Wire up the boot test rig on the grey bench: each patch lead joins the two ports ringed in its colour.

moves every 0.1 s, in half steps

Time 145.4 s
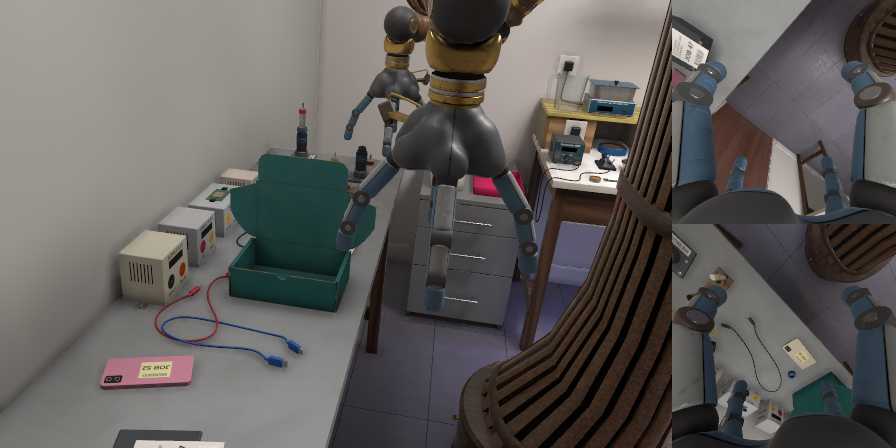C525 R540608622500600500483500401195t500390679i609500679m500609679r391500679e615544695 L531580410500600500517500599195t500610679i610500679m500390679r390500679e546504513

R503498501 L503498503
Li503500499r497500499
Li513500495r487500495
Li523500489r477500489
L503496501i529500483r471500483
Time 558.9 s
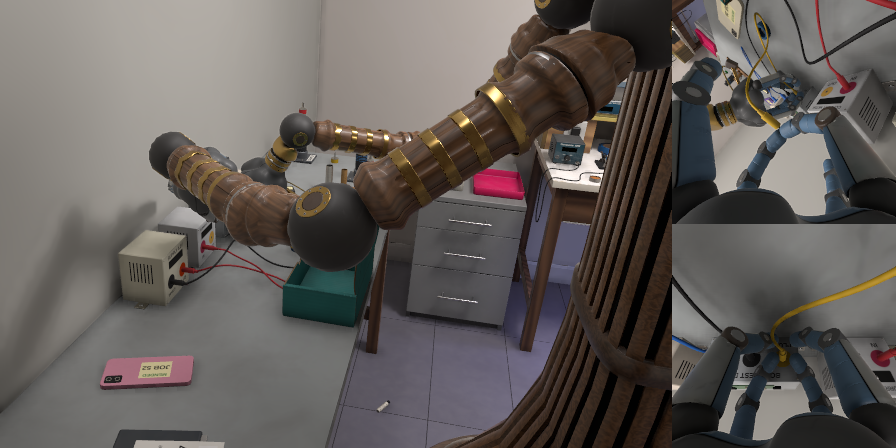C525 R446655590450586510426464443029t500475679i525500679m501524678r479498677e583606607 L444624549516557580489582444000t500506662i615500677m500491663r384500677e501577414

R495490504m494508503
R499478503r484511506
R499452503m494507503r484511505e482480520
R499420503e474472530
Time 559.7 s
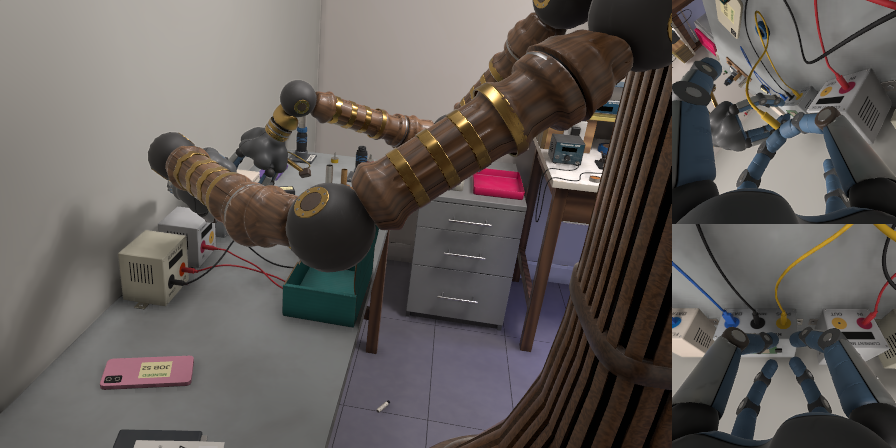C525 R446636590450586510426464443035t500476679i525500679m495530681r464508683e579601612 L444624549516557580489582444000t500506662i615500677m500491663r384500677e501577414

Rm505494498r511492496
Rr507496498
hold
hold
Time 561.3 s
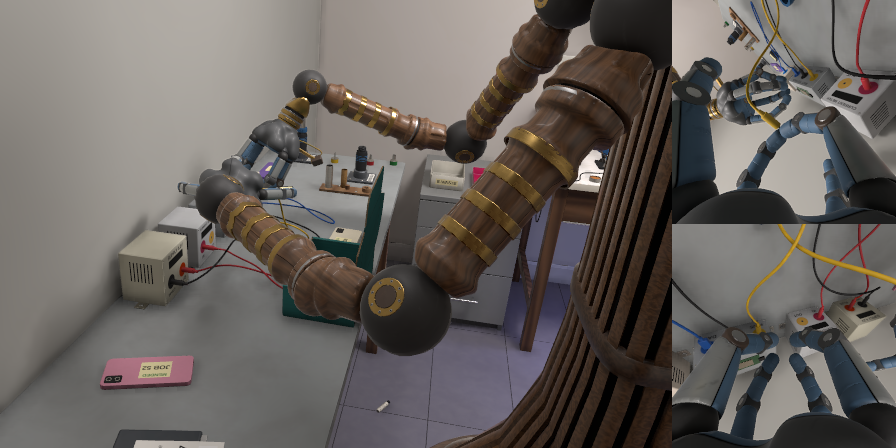C525 R454632584452580465430441460029t500476679i525500679m500525679r476500679e588605611 L453618545494529596500596471000t500506662i615500677m500491663r384500677e528599401

R537480474421484498500 L524488490525480498500e592562512
R539480473420484501500 L511494495513492499500e540526512
R538480471419484499500
R537482469419484499500
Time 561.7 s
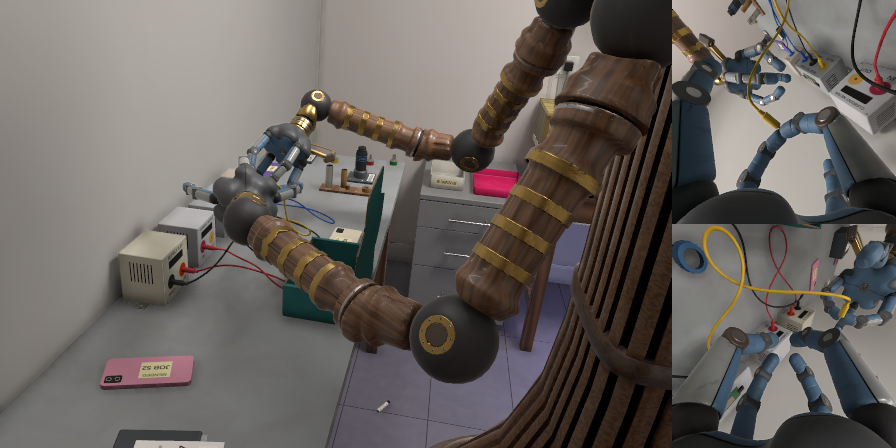C525 R462626577458546421433426493029t500476679i525500679m500525679r476500679e591609605 L456617544485517597503599483000t500506662i615500677m500491663r384500677e540607402

R537482465419484499500
R539482464419486499500
R529484455433488500500e484512468
R513486443454490499500
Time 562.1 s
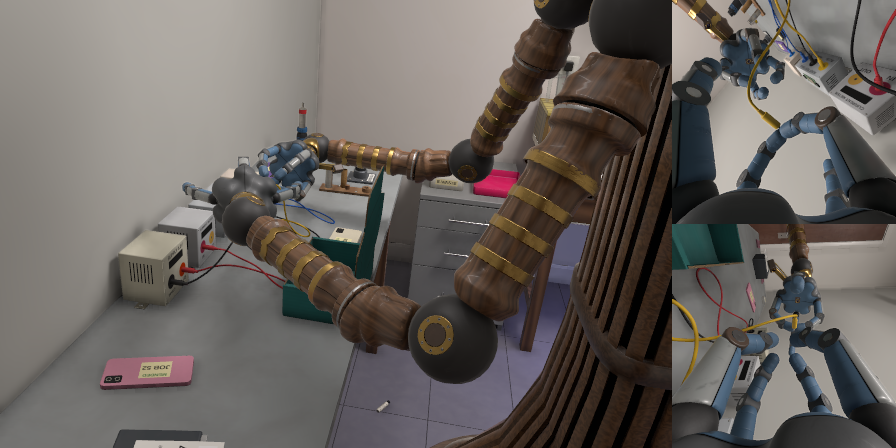C525 R469621569467495406432432527029t500476679i525500679m500525679r476500679e589613597 L456617544485517597503599483000t500506662i615500677m500491663r384500677e540607402

R500486442474494500500
R494490448
R494494466
R498496484
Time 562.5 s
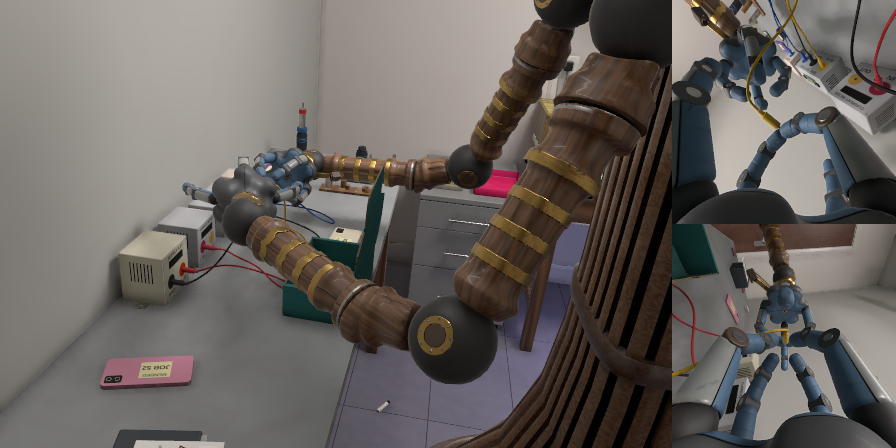C525 R468619558470485406431436533029t500476679i525500679m500525679r476500679e588615592 L456617544485517597503599483000t500506662i615500677m500491663r384500677e540607402

hold
hold
hold
hold
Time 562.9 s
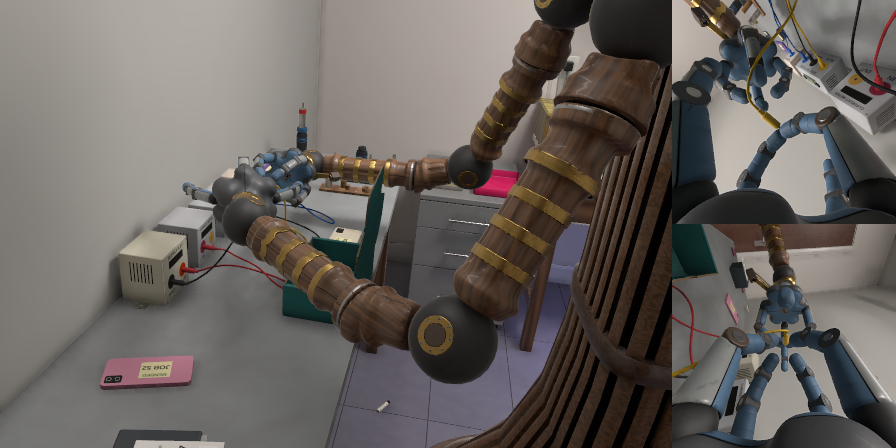C525 R468619558470485406431436533029t500476679i525500679m500525679r476500679e588615592 L456617544486517597503599483000t500506662i615500677m500491663r384500677e540607402

R503498497
hold
hold
R495494483
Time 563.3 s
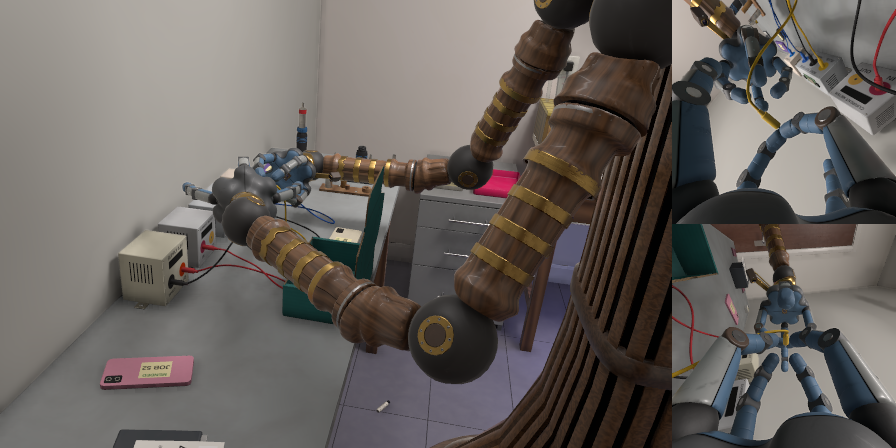C525 R468619558470485406431436533029t500476679i525500679m500525679r476500679e588615591 L456617544485517597503599483000t500506662i615500677m500491663r384500677e540607402

R486490467
R484490457499500498500
R487490458
R492492464
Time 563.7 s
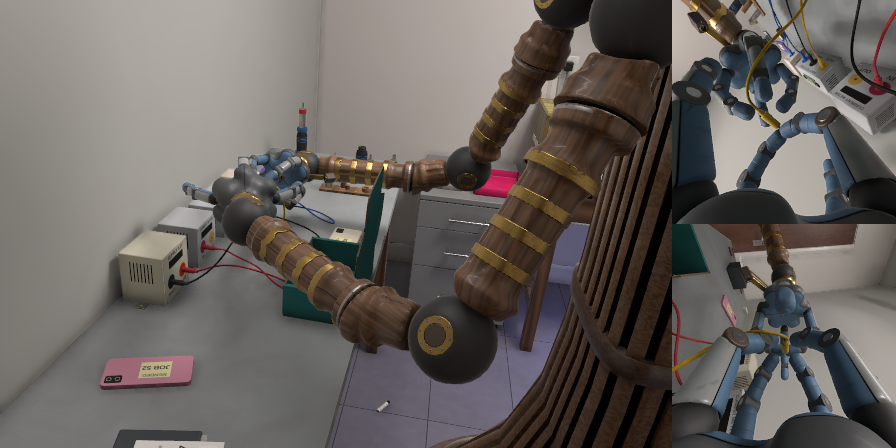C525 R465617549470485406430436533029t500476679i525500679m500525679r476500679e586615589 L456617544485517597503599483000t500506662i615500677m500491663r384500677e540607402

R497494477500500500500e495498504
R500496489
hold
hold
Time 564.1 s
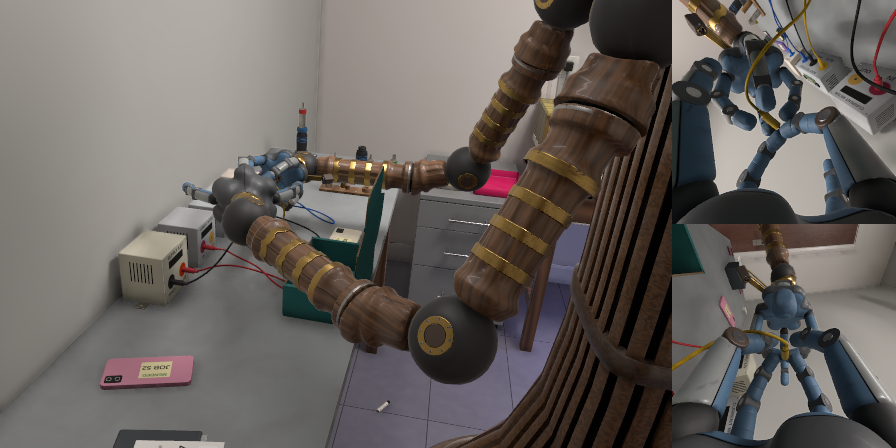C525 R464616547470485406430436533029t500476679i525500679m500524679r476500679e586615589 L456617544486517597503599483000t500506662i615500677m500491663r384500677e540607402

hold
Rt500503500i497500500m500497500r504500500
Rt500505500i495500500m500495500r506500500
Rt500505500i495500500m500495500
Rt500505500i494500500m500494500r507500499
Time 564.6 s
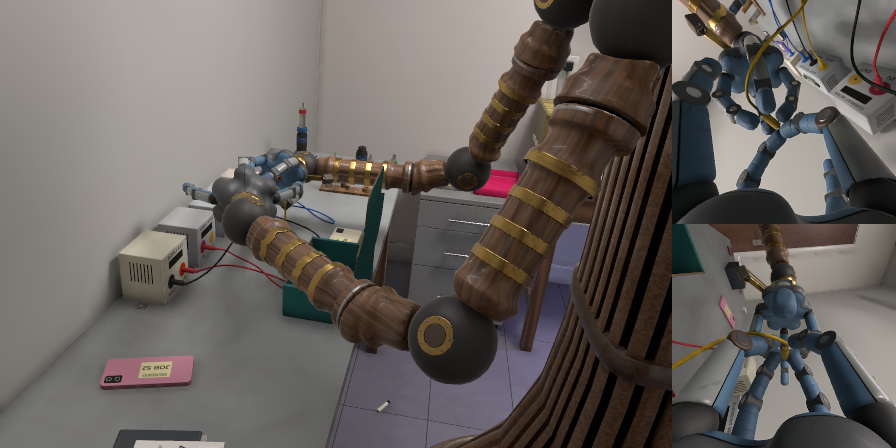C525 R464616547470485406430436533021t500481679i520500679m500521680r481500679e586615589 L456617544486517597503599483000t500506662i615500677m500491663r384500677e540607402

Rt500505500i494500500m500499500r506500500
Rt500505500i494500500m500500499r506500500
Rt500505500i498500499r501500499
Rt500505497i491500495m500489496r509500495
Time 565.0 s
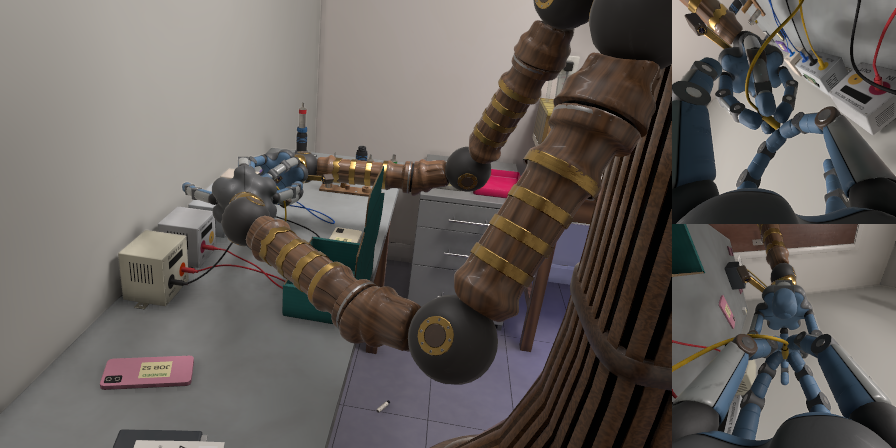C525 R464616547470485406430436533016t500485680i517501680m500521679r483500680e586615589 L456617544486517597503599483000t500506662i615500677m500491663r384500677e540607402

Rt500513492i480499488m500478489r521500487
Rt500518488i472499482m500470483r529500482
Rt500514492i477499487m499477487r523500486
hold
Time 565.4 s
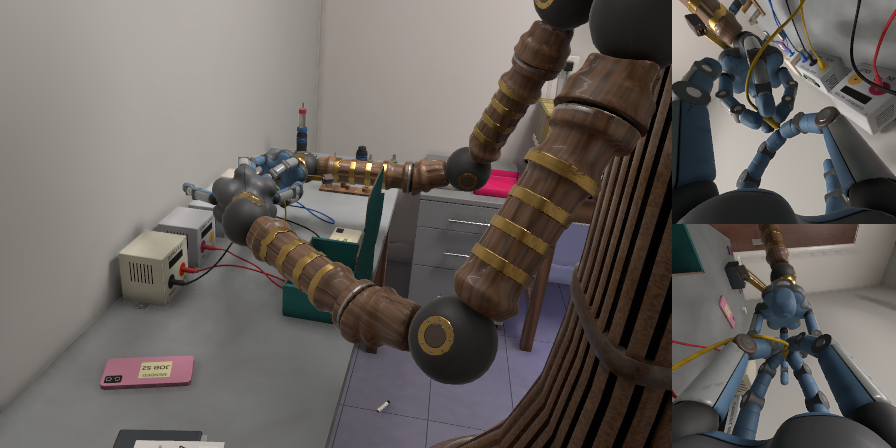C525 R464616547470485406430436533011t500486678i516501679m501517679r486499679e586615589 L456617544485517597503599483000t500506662i615500677m500491663r384500677e540608402

hold
Lt500494495m500510492
Lt500500501m500501500
Lt500501500m500499500
Rt500515491i476499485m499476486r523501485 Lt500502500m500498500
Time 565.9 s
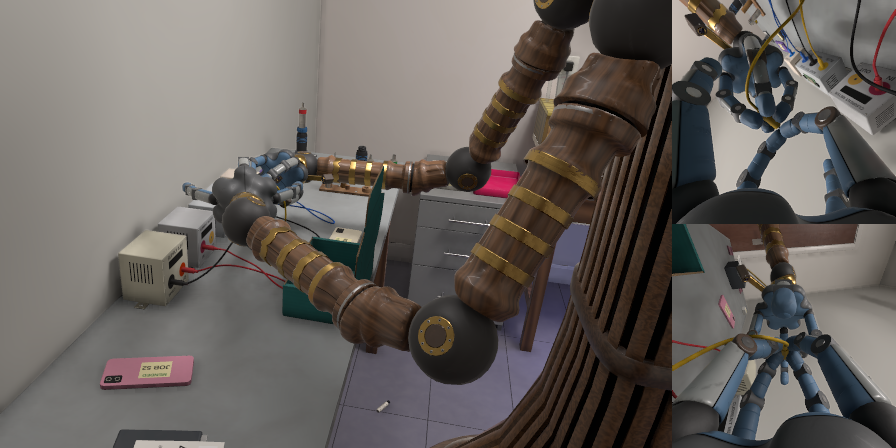C525 R464616547470485406430436533012t500486679i516501679m501517679r486499679e586615589 L456617544485517597503599483000t500507663i615500677m500491663r384500677e540608402

Rt500517490i473499483m499474484r526501483 Lt500503500m500497500
Rt500515491i475499485m499476486r524501485 Lt500504500i502500499m500496500r498500499
Rt500514492i478499487m499478488r522501487 Lt500511500i513500494m500491500r486500493
Rm499478487 Lt500512500i521500489m500493500r483500491
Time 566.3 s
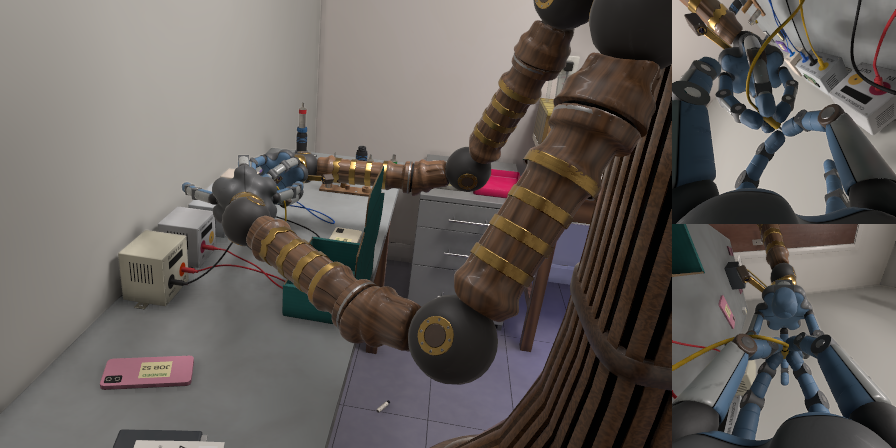C525 R464616547470485406430436533011t500486678i516501679m501517679r486499679e586615589 L456617544486517597503599483005t500512662i618500675m500487662r381500675e540607402

Lt500507500i517500490r483500490
Li516500489r485500489
Lt500499500i512500491r487500490
Li510500492r490500492
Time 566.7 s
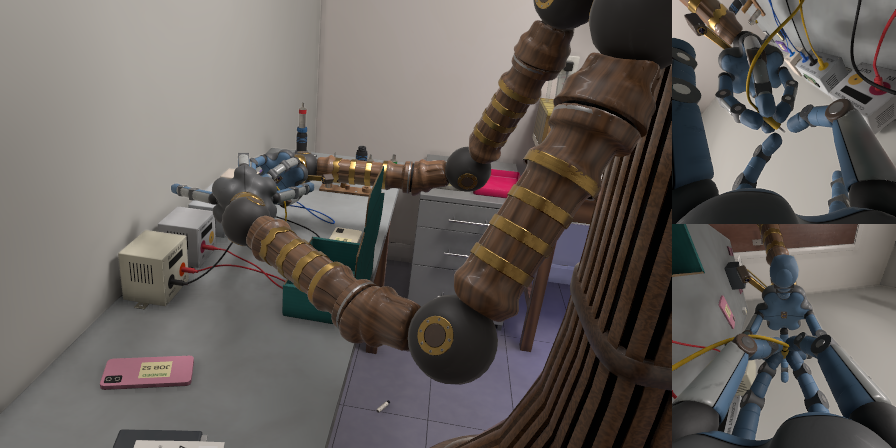C525 R464616547470485406430436533011t500486678i516501679m501517679r486499679e586615589 L456617544485517597503599483017t500519663i641500662m500482663r360500663e540607402

L503496492
L505494481
L498494470i504500497r499500499
L487494469
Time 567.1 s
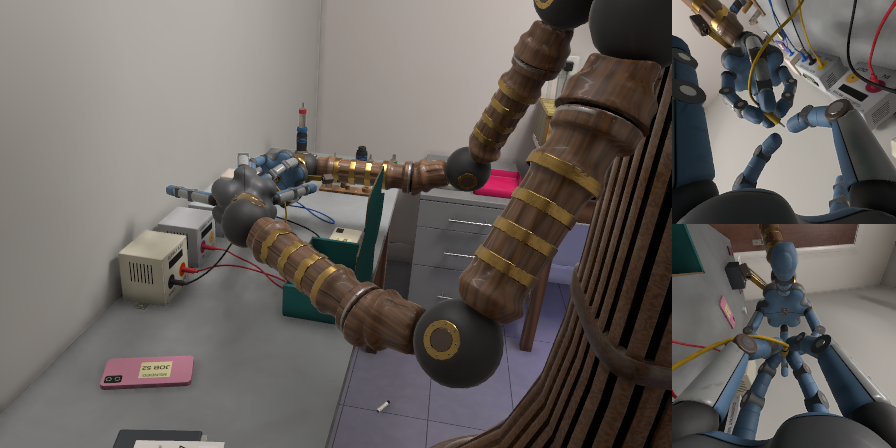C525 R464616547470485406430436533011t500486678i516501679m501517679r486499679e586615589 L455616540485517597503599483017t500519663i643500660m500482663r355500658e542608400

L484494476i503500497
L490496487
L498498494
hold
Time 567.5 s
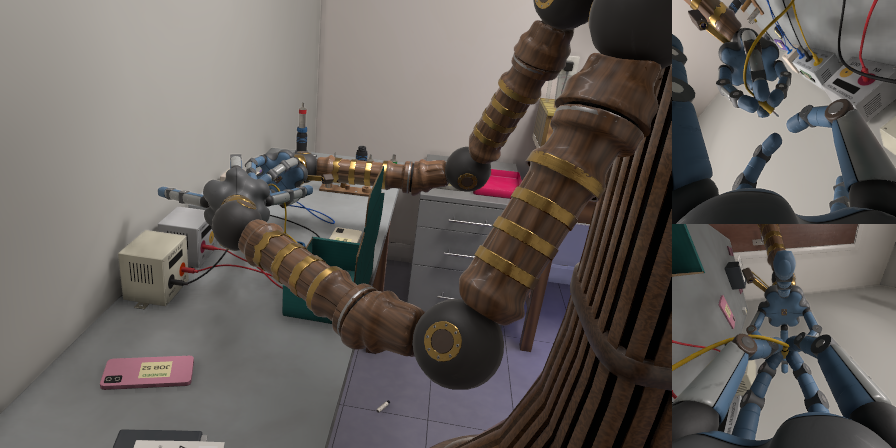C525 R464616547470485406430436533011t500486678i516501679m501517679r486499679e586615589 L453615537486517597503599483017t500519663i646500657m500482663r354500658e541607399

hold
R495502504518504501500 L506494474
R488508512538510502500 L507490449497502503500e512494471
R481512517559516501500 L499494444487516510500e469466461
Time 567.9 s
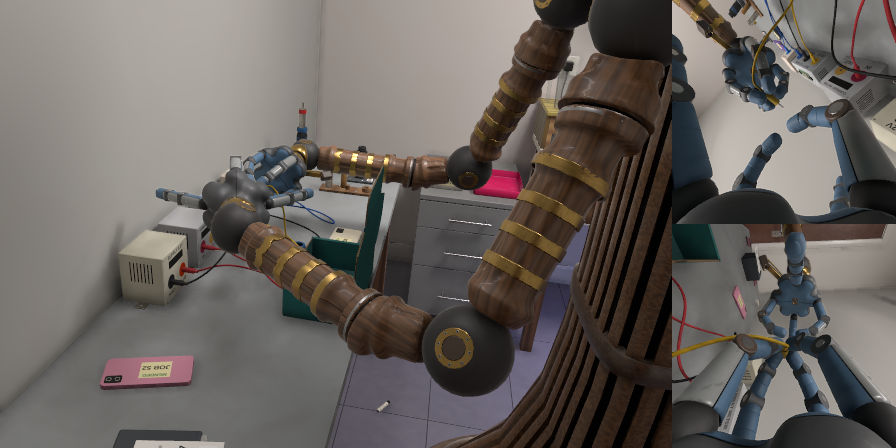C525 R461619549465503406432431523011t500486678i516501679m501517679r486499679e587615591 L453615530487519597501598481017t500519663i646500657m500482663r354500658e544607396

R475516519574518502500t500516490i475499484m499475484r525501484 L485502452474530515500e419440467
R471520525579520502500t500514492i478499487m499478487r522501487 L470508465465540521500e396432495
R471520525576520501500t500516490i474499483m499474483r526501483 L466512475462544522500e396436526
R472518522574520502500t500518488i471499481m499471481r529501480e493480540 L472510484465540519500e404436529
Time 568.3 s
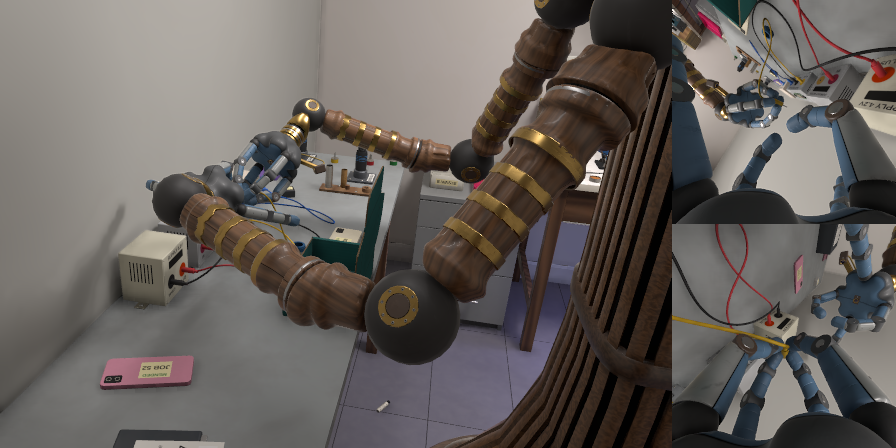C525 R454625554453552429433426490011t500486678i515501679m501517679r486499679e590613597 L448618523511543590477589460017t500519663i646500657m500482663r354500658e525594394

R475518519572520502500t500519488i470499480m499470480r530501479e484478539 L478506488470532517500e415432520
R476524516566518503500e476480525 L485502491481520512500e441448514
R477534512555516501500e472486510 L496498495492508506500
R482538508538510502500e477494501
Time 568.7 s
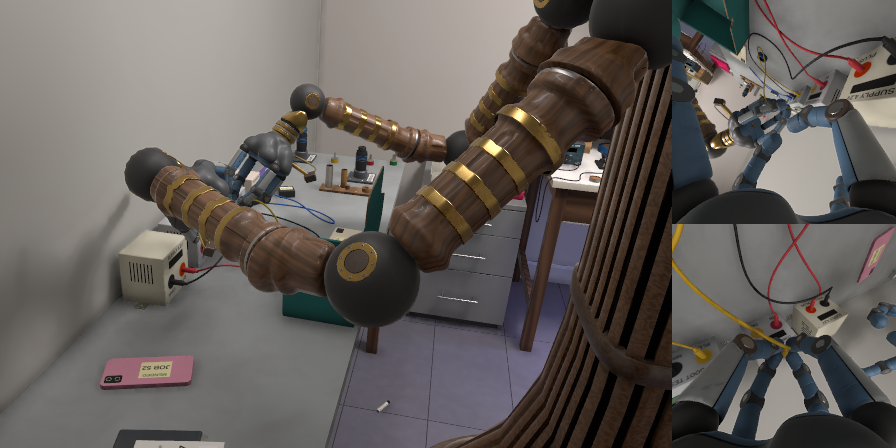C525 R448632559445576464432435467010t500487678i515502679m500516679r486498679e586609603 L445619521518554582466582454017t500519663i646500657m500482663r354500658e513584397

R488538503e487500495
R496528502504502498500t500516490i474498483m500474483r526502483e493500494 L502500499500500500500
R500514500t500513493i478498487m500478487r522502487e495500498
hold
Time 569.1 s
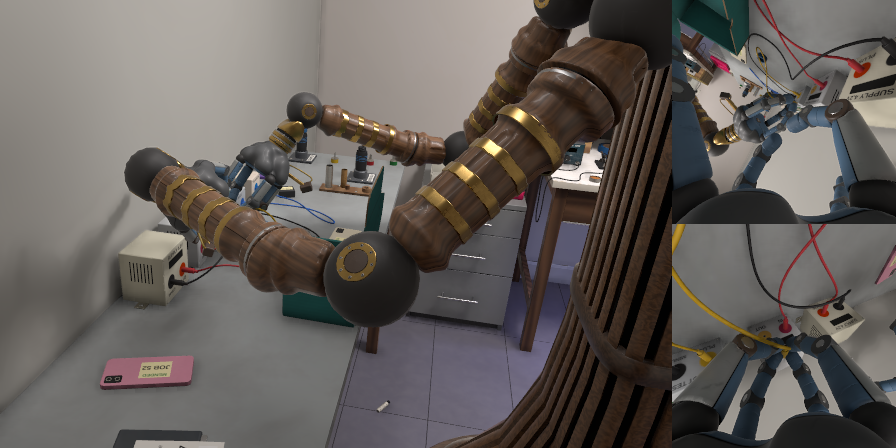C525 R447637560445577468431436465010t500487678i515502679m501516679r486498679e585609602 L445619521519554582466582454017t500519663i646500657m500482663r354500658e513584397

R502500499
Rt500513492
hold
hold
R503510503514500503500
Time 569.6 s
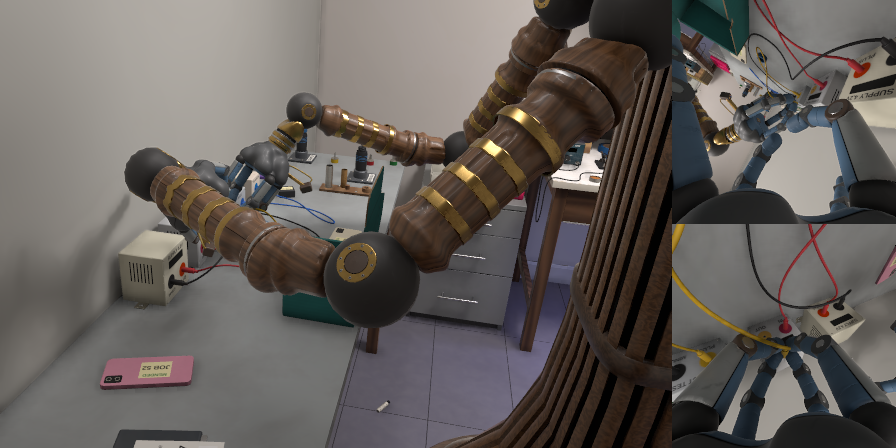C525 R447637560445577468431436465010t500487678i515502679m501517679r486498679e585609602 L445619521518554582466582454017t500519663i646500657m500482663r354500658e513584397

R508528508535500507500
R504544505549500503500t500514492i477499486m499477486r524501485
R497552497553500497500
R489554494549500493500t500516490i474498483m499474483r526502483
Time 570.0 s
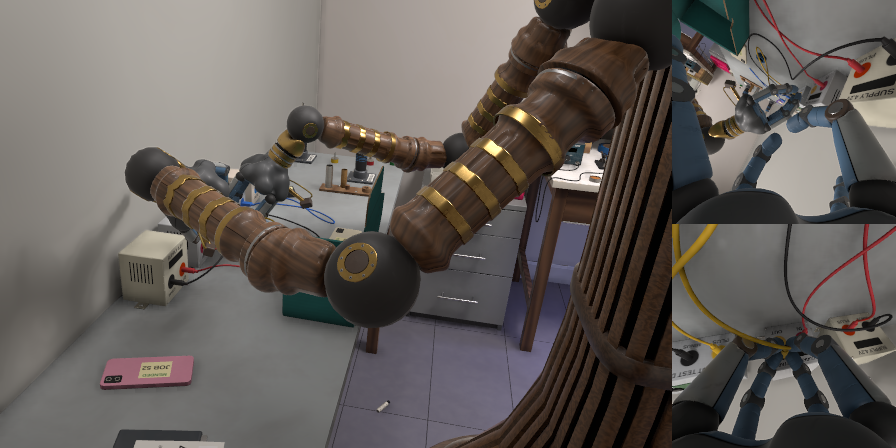C525 R447646562444583493432450446010t500487678i515502679m500517679r486498679e582610600 L445619521518554582466582454017t500519663i646500657m500482663r354500658e513584397

R483548496540502492500t500518489i471498481m500471481r529502480
R484532498526500496500t500516490i474498483m500474483r526502482
R493516499t500518489i471498481m500472481r529502480
R498506501503500501500t500516490i474498483m499474483r526502483
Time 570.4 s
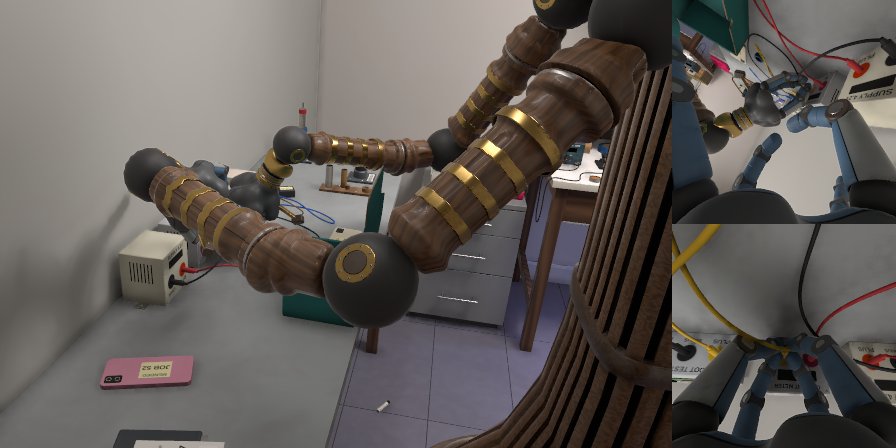C525 R443655562448585510430465437010t500487678i515502679m501516679r486498679e574607599 L445619521518554582466582454017t500519663i646500657m500482663r354500658e513584397

R499500503t500513493i478498487m499478487r522502487
R494498502
R492498501t500513492 L502498499
hold
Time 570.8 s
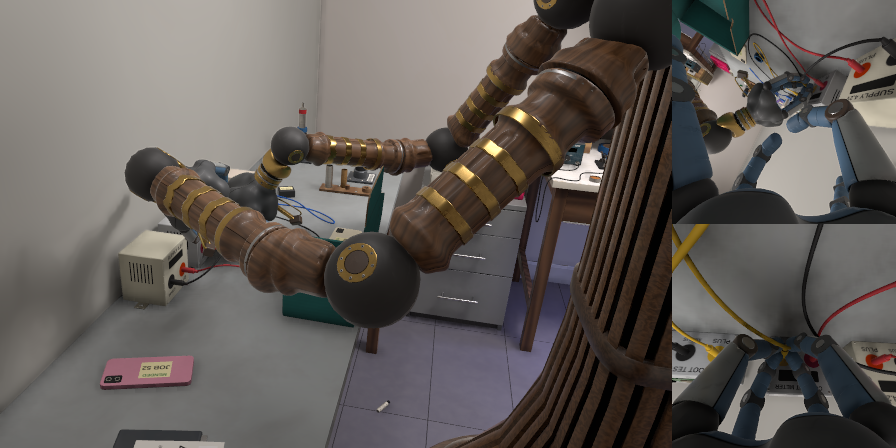C525 R442655562447584511430465438010t500486679i516502679m500516679r486498679e573607599 L445619521518554582466582454017t500519663i646500657m500482663r354500658e513584397

Rt500515491i476498486m500477486r524502485
Rt500517490i473498484m500474484r527502483
R500500500t500518488i471498481m500471481r529502480
Rt500519488i470498480m500470480r530502479
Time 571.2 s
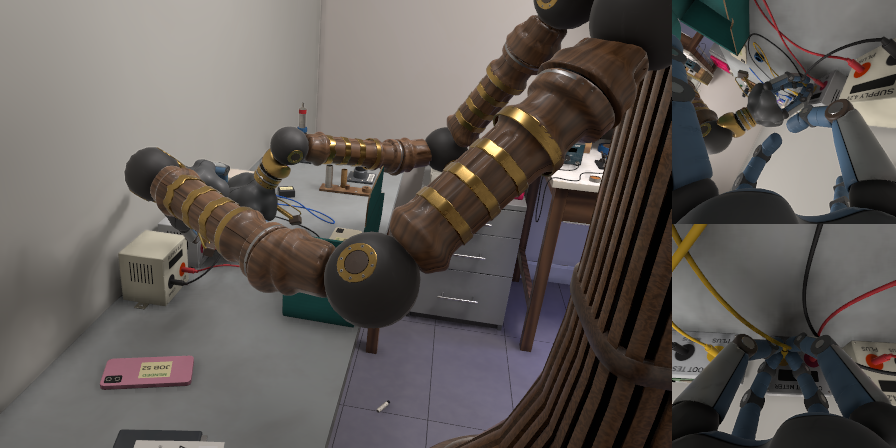C525 R442655562447584511430464438010t500487678i516502679m501516679r487498679e573607599 L445619521518554582466582454017t500519663i646500657m500482663r354500658e513584397

Rt500527481i459498468m499460469r540502468
R497498499t500529479i457498465m499458466r543502465
R494498500i456498464m499458465r543502464
R491500504t500529479
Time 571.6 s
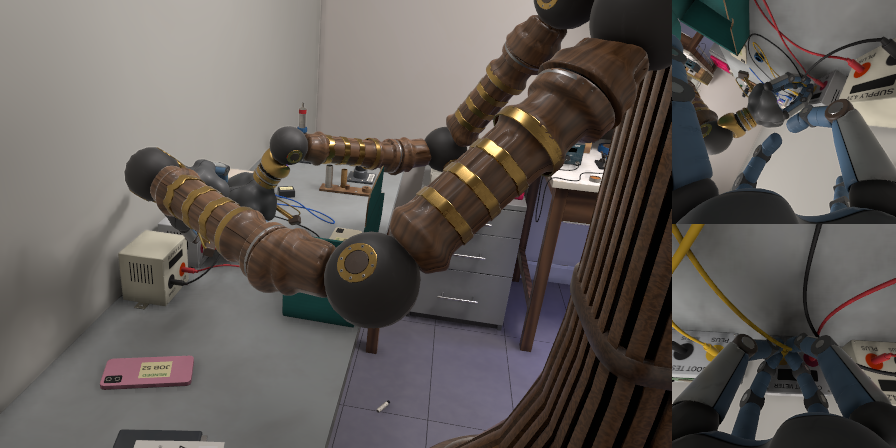C525 R441655562447584511430464438008t500487678i515502679m501515678r488497678e572606599 L445619521518554582466582454017t500519663i646500657m500482663r354500658e513584397

R489502505e481486506
R486502504e479486507
R483500505
R480500508
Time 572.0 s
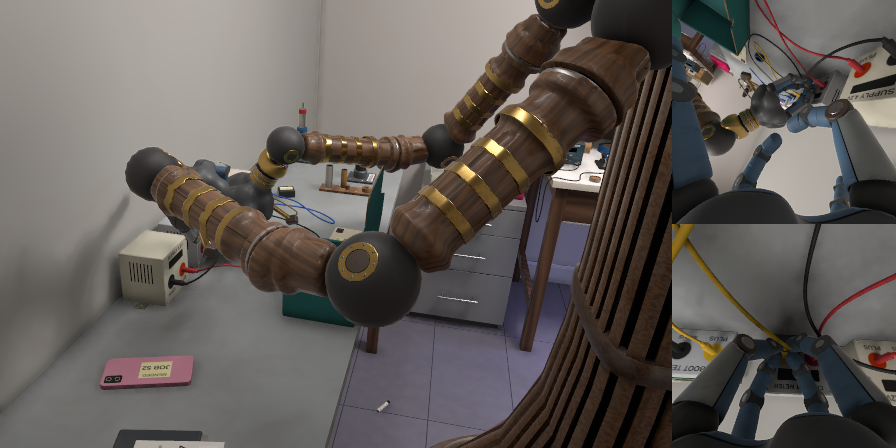C525 R440655563448584511430465438008t500487678i515502679m501514678r488496678e570605600 L445619521518554582466582454017t500519663i646500657m500482663r354500658e513584397

R480500508
R480500508
R479500507
hold
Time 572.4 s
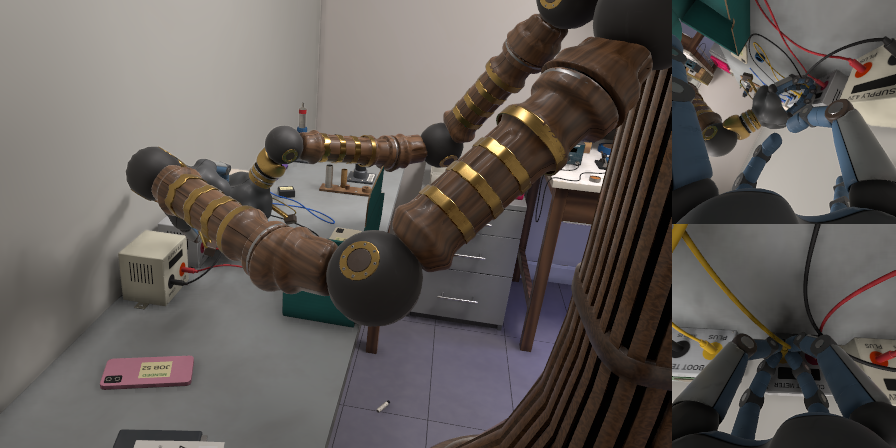C525 R439655563447584511430465438007t500486678i515501679m502513677r489495678e569604600 L446619521518554582466582454017t500519663i646500657m500482663r354500658e513584397

R481502506
R481504506
hold
R482504508
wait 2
R485502506
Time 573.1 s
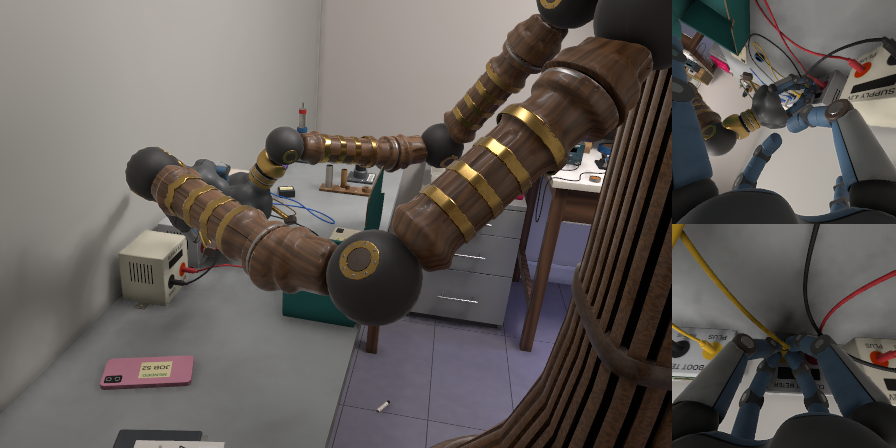C525 R439655563447584511430464438007t500486678i515500679m502512677r489494678e569605600 L445619521518554582466582454017t500519663i646500657m500482663r354500658e513584397

R491502504
R496500502
R498500501
R498500501
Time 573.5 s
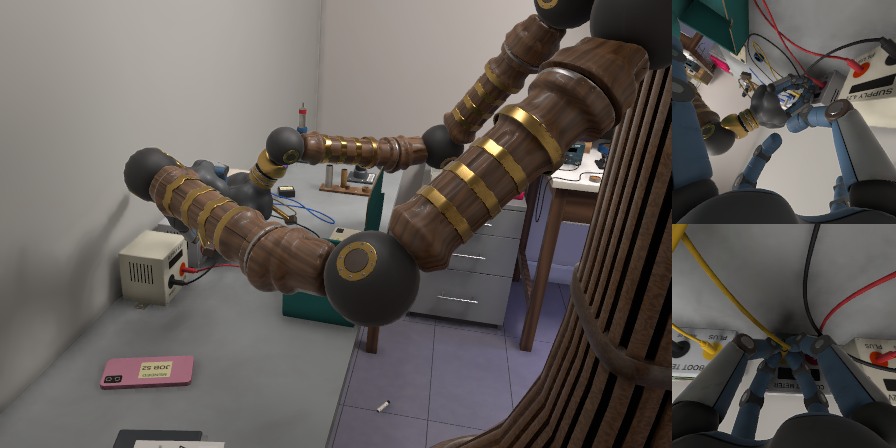C525 R439655563447584511431464438007t500486678i515501679m502513678r488495678e570605600 L445619521518554582466582454017t500519663i646500657m500482663r354500658e513584397

hold
hold
hold
Rm498460467
Rt500526482i462499470m498465472r536504471
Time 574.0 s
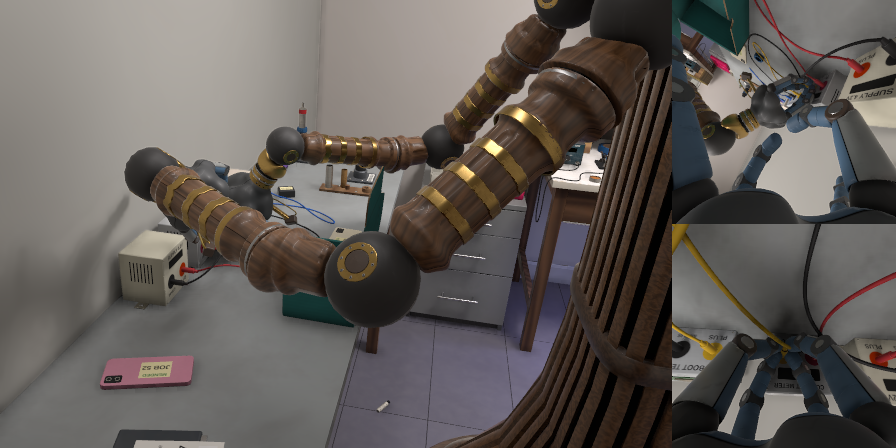C525 R439655563447584511431464438007t500486678i515501679m502513678r488495678e571605600 L445619521518554582466582454017t500519663i646500657m500482663r354500658e513584397

Rt500511492i480499486m498483488r517504487
Rt500495499i502499497m498504498r495504498
Rt500490501i509499500m499511501r488504501
Rt500489501i510499500m498512501r486505501
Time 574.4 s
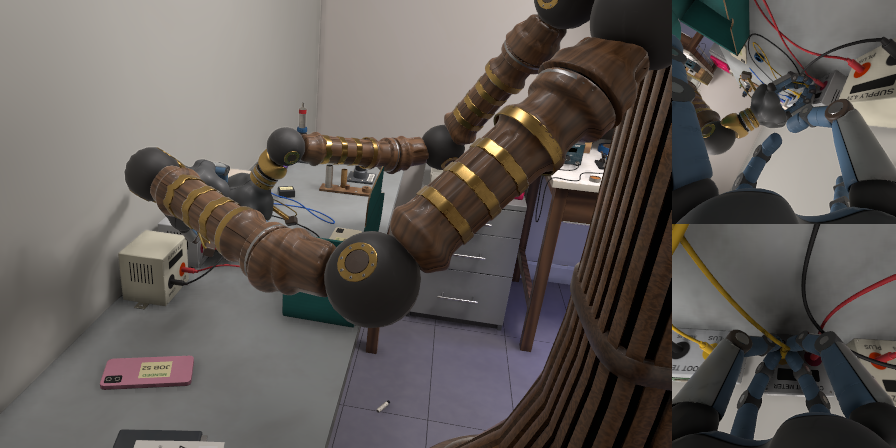C525 R439655562447584511431464438017t500479678i519501677m502516676r485495676e571605599 L445619521518554582466582454017t500519663i646500657m500482663r354500658e513584397

Ri509499501m498513503r485506502
Rt500498500i504499501m497513504r484506503
Ri501500501m497513504r483507505
Ri499500501m497513505r482508507
Rt500501500m496514505r481509508
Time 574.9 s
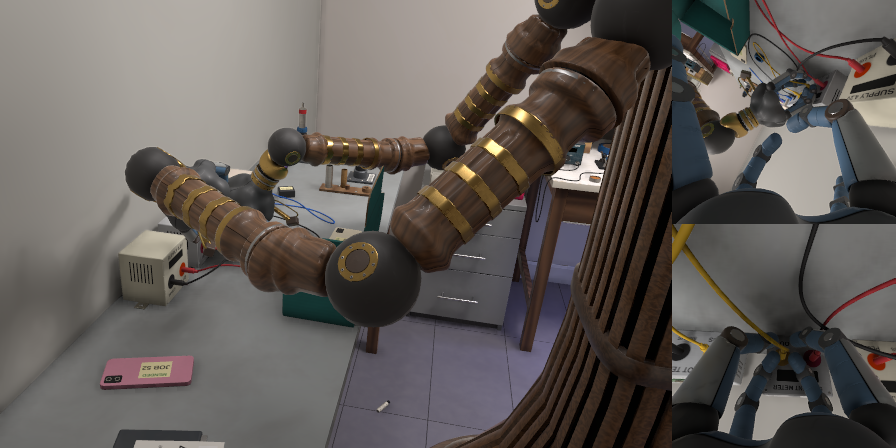C525 R440655562447584511431464438026t500475679i525500679m502521676r483496674e571606599 L445619521518554582466582454017t500519663i646500657m500482663r354500658e513584397

Rr480510508
Rm495514505r479511508
Rm495513505r479511508
R490494506m495513505r478512508
R492488506m495513505r477512507
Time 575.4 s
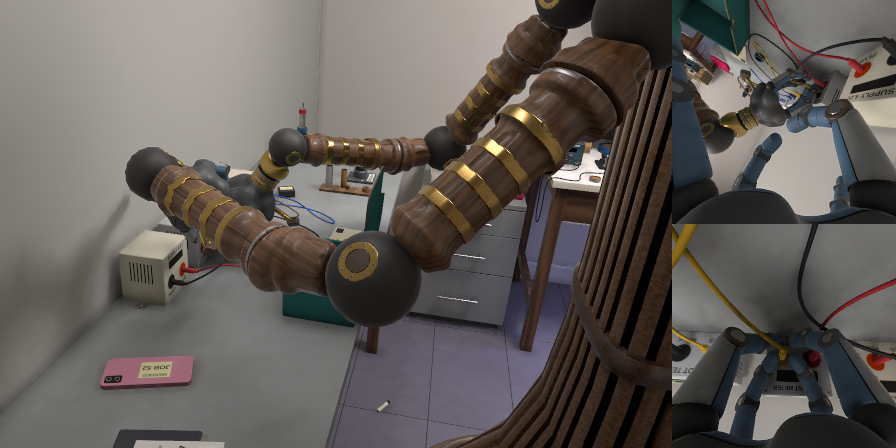C525 R440655562447584511430464438028t500476679i524500679m501524678r480497677e572606599 L445619521518554582466582454017t500519663i646500657m500482663r354500658e513584397

R494476507r477513507
R494450507m494511504
R493418505m494508503r480514506
R493412503m493507502r483515504e463468526
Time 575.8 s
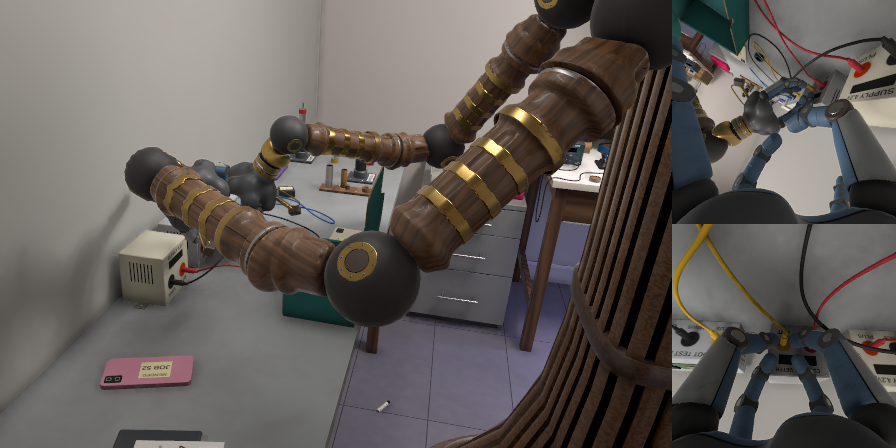C525 R441646562447584511430464438033t500476679i524500679m501529681r473497680e570604601 L445619521518554582466582454017t500519663i646500657m500482663r354500658e513584397

R494426502m493505502r484515504
R494452502m494504501r485512504
R501480497m502494498r510494498
Rm505492497r516489496
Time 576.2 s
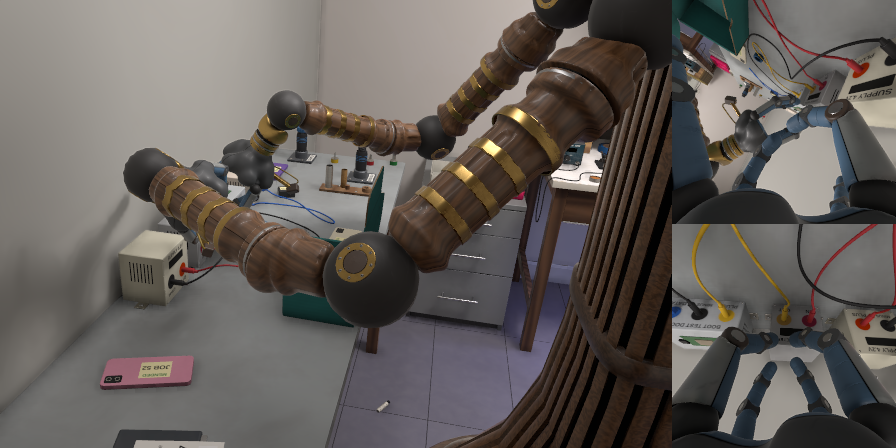C525 R440636562447584511430464438037t500476679i524500679m495532682r460510683e566601604 L445619521518554582466582454017t500519663i646500657m500482663r354500658e513584397

Rm505492497r516490495
R503498501
hold
Rr501499500
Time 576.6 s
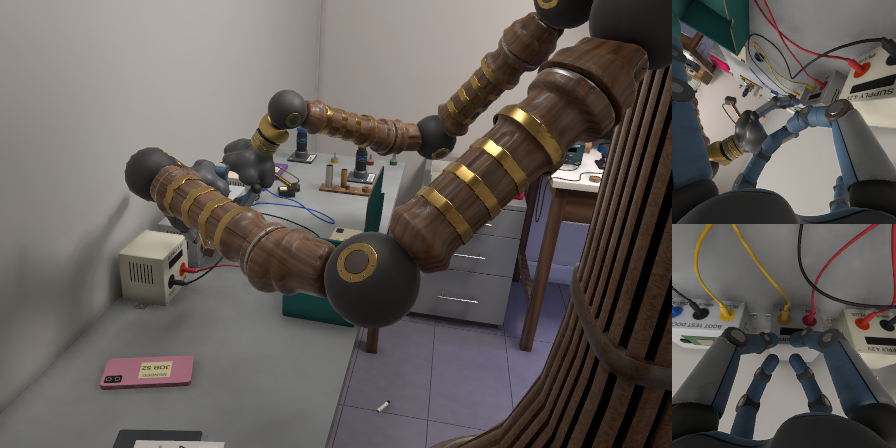C525 R440635563447584511430464438029t500476679i524500679m500525679r475501679e566601604 L445619521518554582466582454017t500519663i646500657m500482663r354500658e513584397

R501500502
hold
R503498501
hold
hold
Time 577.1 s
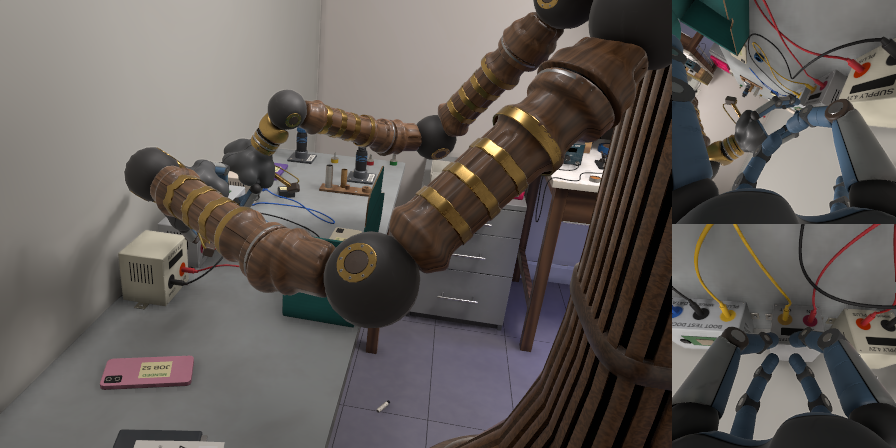C525 R440635563447584511430464438029t500476679i524500679m500525679r475500679e566601604 L445619521518554582466582454017t500519663i646500657m500482663r354500658e513584397

R503510501500502500500
R504524500499502498500
R504540498497504497500
R504552500497506497500
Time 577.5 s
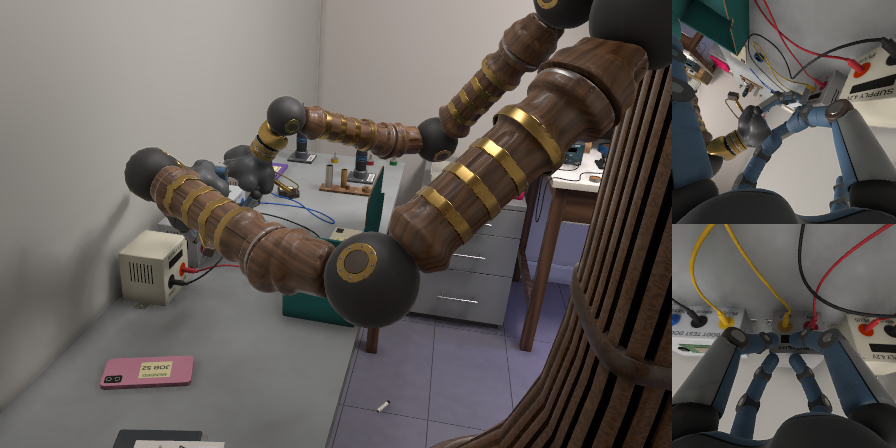C525 R440641563449585511429465439029t500476679i524500679m500524679r475500679e567602602 L445619521518554582466582454017t500519663i646500657m500482663r354500658e513584397

R504558500497506497500
R503556501497504497500e504508490
R502542499497502499500e502504495
R500528500m498503501r499501500
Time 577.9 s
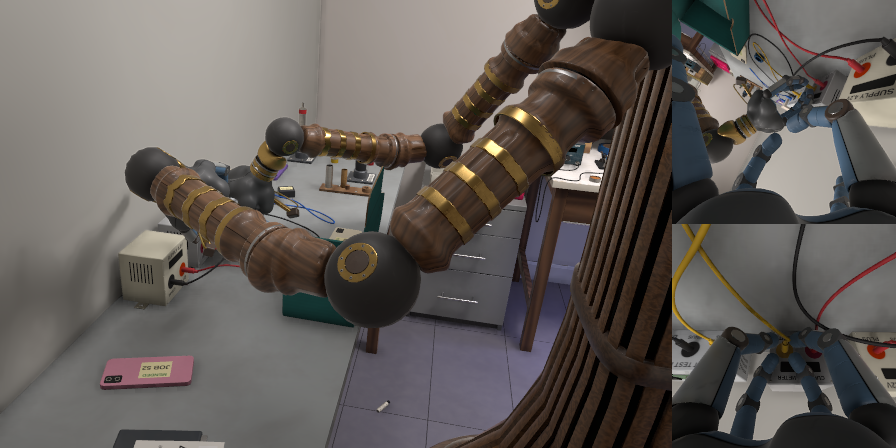C525 R441652563450586510426464442026t500476679i524500679m501522678r476499679e570605600 L445619521518554582466582454017t500519663i646500657m500482663r354500658e513584397

R501516502
R501508502m498504502
R500502500m497504502r499501500
R500500500m497505502
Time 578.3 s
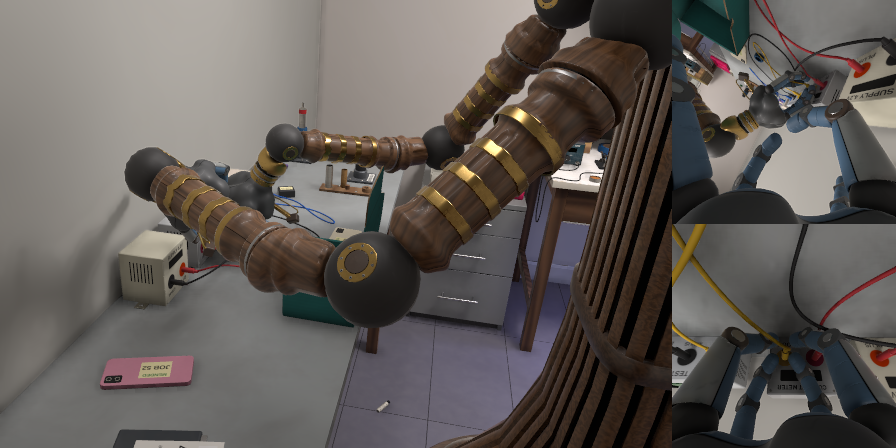C525 R441655563450586510427464442027t500476679i524500679m501522678r475500679e571606599 L445619521518554582466582454017t500519663i646500657m500482663r354500658e513584397

hold
Rm497505502
Rt500502500i497500500m498500501r502500500
Rt500504500i495500500m499497501r504500500
Rt500504500i495500500m499496500
Rt500505500i494500500m499495500r505500500
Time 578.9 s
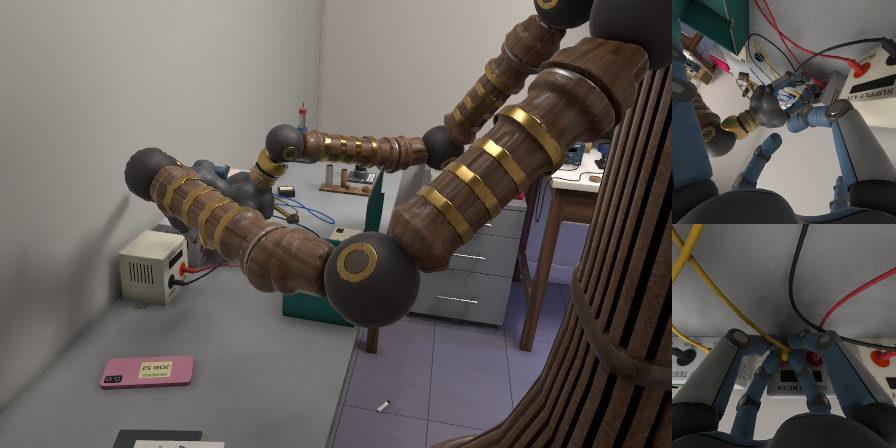C525 R441655563450586510427464442022t500479679i520500679m501520679r478500679e571606599 L445619521518554582466582454017t500519663i646500657m500482663r354500658e513584397

Rt500504500i494500500m499500500r505500500
Rt500505500i494500500r505501500
Rt500505500i494500499r505501500
Rt500505500i494500499r506501500
